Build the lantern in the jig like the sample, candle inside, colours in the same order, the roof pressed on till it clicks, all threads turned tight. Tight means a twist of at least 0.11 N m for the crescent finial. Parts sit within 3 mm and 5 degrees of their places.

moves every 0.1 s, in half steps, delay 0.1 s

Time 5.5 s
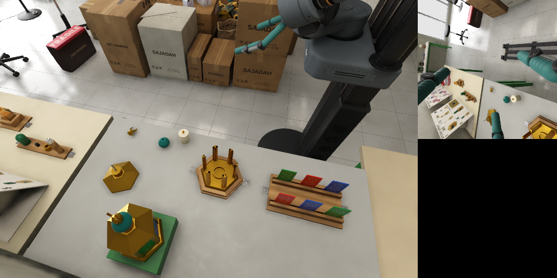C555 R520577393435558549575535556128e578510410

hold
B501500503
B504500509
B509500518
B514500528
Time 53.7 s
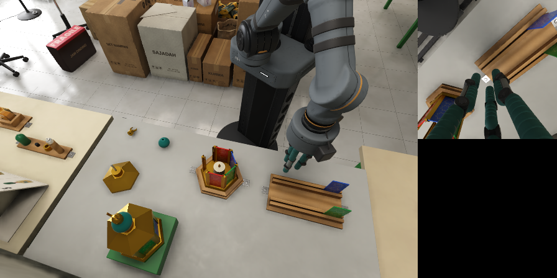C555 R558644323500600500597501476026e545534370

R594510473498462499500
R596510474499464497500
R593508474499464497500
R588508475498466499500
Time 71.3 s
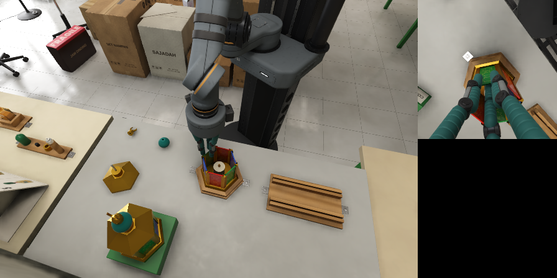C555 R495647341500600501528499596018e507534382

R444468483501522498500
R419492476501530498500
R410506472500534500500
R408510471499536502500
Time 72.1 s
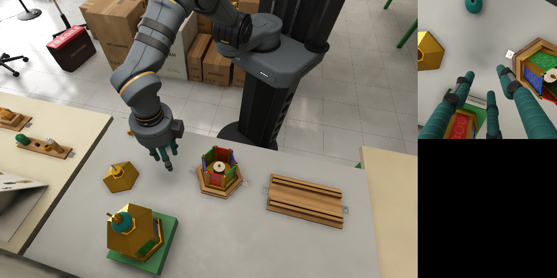C555 R461644331501600501567499574048e491544376

R419510473499532502500
R433508478499526502500
R455506484498516503500
R475502490498508503500
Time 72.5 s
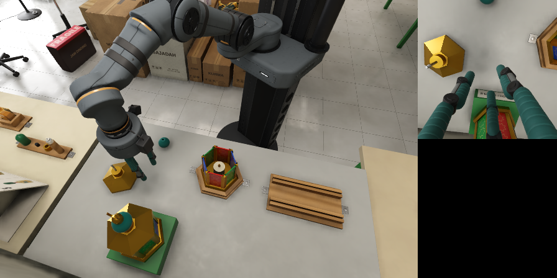C555 R445646326501600501582498558048e481558370

R491498496499504502500
hold
hold
B501499500
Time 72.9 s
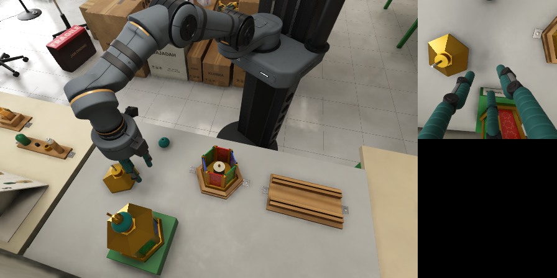C555 R443646325500600500583499555048e480560369

B505492500
B512479500
B520466500
B525459500
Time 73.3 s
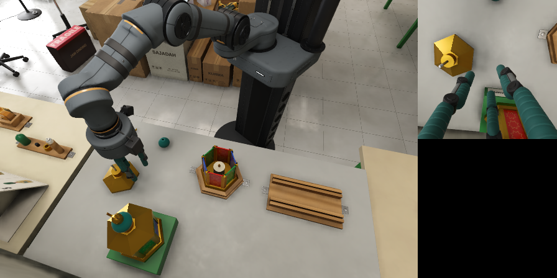C555 R438645327500600501583500556048e476560371

B526459500
B521465500
B513477500
B505492500
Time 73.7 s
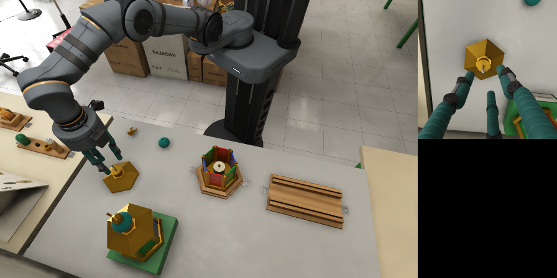C555 R417646332501600500583499555048e456560377

hold
hold
hold
hold
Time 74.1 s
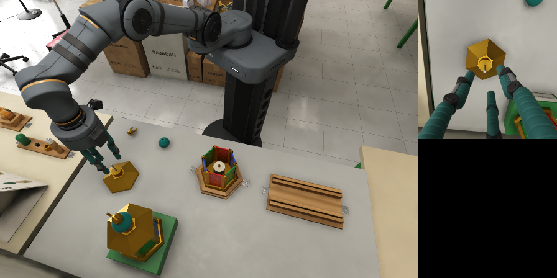C555 R418645332500600500583500556048e454560377

hold
hold
R500502500
R499512502
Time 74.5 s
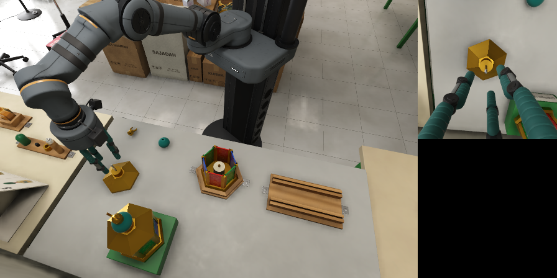C555 R417646333500600500583500556048e454560377

R498524503
R498544503
R497562505
R498568503
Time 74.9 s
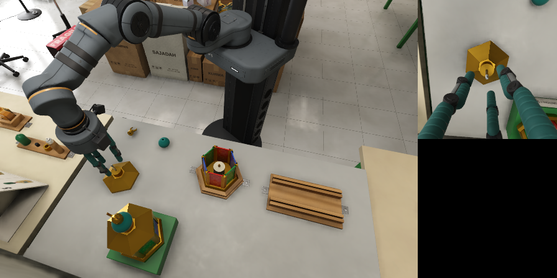C555 R416653333500600501583499556048e453562377

R499562502
R500546500
R500528500499500502460
R500514500499500502460
